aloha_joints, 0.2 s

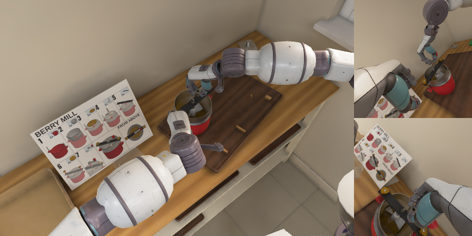R joints 105 29 -92 95 65 -55 33, 772 70 228, 8 -2 -100, 76 65 4, 14, tips 22 40 153, 34 73 154, 8 76 155. L joints 104 72 -92 142 33 -71 78, 580 220 280, 31 -1 -95, -95 6 -31, 37, tips 21 -29 153, 34 -86 155, 9 -87 155. Torso joints 525. Base. Camera 65 381 1146, 54 -17 -82, -32 -95 -2
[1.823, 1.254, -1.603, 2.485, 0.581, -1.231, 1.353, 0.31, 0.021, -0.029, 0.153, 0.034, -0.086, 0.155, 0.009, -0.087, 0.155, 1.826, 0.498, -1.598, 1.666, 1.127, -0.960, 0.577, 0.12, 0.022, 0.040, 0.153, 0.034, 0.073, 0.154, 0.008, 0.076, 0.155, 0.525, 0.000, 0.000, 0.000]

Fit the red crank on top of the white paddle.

[1.823, 1.252, -1.602, 2.487, 0.581, -1.234, 1.355, 0.32, 0.021, -0.029, 0.153, 0.034, -0.087, 0.155, 0.009, -0.087, 0.155, 1.819, 0.461, -1.601, 1.635, 1.132, -0.958, 0.580, 0.00, 0.023, 0.057, 0.147, 0.032, 0.066, 0.151, 0.008, 0.066, 0.150, 0.525, 0.000, 0.000, 0.000]
